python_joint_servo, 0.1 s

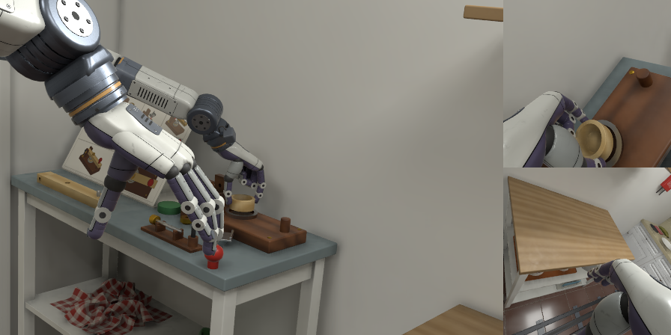R joints -31 118 30 128 -109 52 -112, 488 -282 1161, 0 0 -100, 100 0 0, 96, tips 15 -12 123, 21 106 124, 4 106 125, -13 107 122, -28 104 102. L joints 68 69 -89 70 64 -37 41, 601 577 949, 0 0 -100, -92 -40 0, 36, tips 15 -10 125, 15 -77 126, 6 -45 63, -10 -43 56, -22 -41 51. Torso joints 813. Base. Camera 562 -963 1409, 3 97 -24, 100 -1 8
right.servo_j([-0.549, 2.063, 0.526, 2.237, -1.906, 0.913, -1.961])
right.gripper.move(0.096)
right.move_thumb(0.015, -0.012, 0.123)
right.move_index(0.021, 0.106, 0.124)
right.move_middle(0.004, 0.106, 0.125)
right.move_ring(-0.013, 0.107, 0.122)
right.move_little(-0.028, 0.104, 0.102)
left.servo_j([1.180, 1.203, -1.549, 1.224, 1.120, -0.647, 0.711])
left.gripper.move(0.036)
left.move_thumb(0.015, -0.010, 0.125)
left.move_index(0.015, -0.077, 0.126)
left.move_middle(0.006, -0.045, 0.063)
left.move_ring(-0.010, -0.043, 0.056)
left.move_little(-0.022, -0.041, 0.051)
torso.move(0.813)
base.move(0.000, 0.000, 0.000)

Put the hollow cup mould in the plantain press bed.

left.servo_j([1.177, 1.201, -1.549, 1.221, 1.118, -0.643, 0.713])
left.gripper.move(0.021)
left.move_thumb(0.016, -0.026, 0.123)
left.move_index(0.016, -0.062, 0.123)
left.move_little(-0.021, -0.041, 0.051)
base.move(0.000, 0.000, 0.001)
